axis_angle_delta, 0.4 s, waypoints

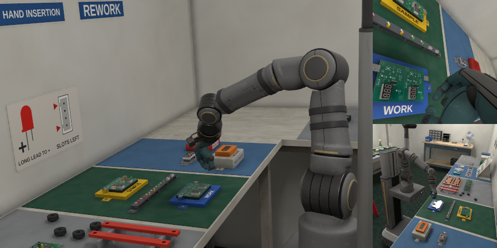R 440 -152 79, -19 -10 -98, 81 -57 -10, 4, tips 15 27 90, 15 52 92, 5 37 62. Camera -210 995 527, 51 -83 -23, -86 -51 -7

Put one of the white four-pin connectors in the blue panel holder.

position: 4.2 3.4 0.6; rotation: 0.00 -0.19 0.98 31.2; gripper: 0.5; thumb: 0.0 0.0 0.0; index: 0.0 0.0 0.1; middle: 0.0 0.0 0.0
